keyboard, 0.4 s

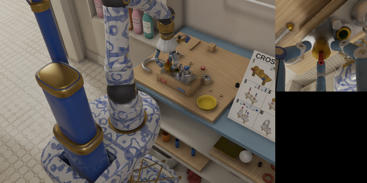R 43 937 1116, 0 100 0, -37 0 -93, 41, tips 0 -29 147, 25 14 147, -25 14 147. Base. Camera 1799, -7 70 71, 99 10 0

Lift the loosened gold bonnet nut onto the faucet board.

> f1 e13
